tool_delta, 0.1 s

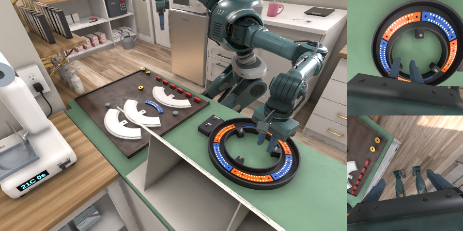R -79 325 1159, 0 100 0, -4 0 100, 110. L 261 486 408, 0 100 -1, -52 1 85, 25. Base. Camera 559, -3 65 76, 100 5 0

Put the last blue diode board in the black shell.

R500500500 L523562500499499522505 B500500500
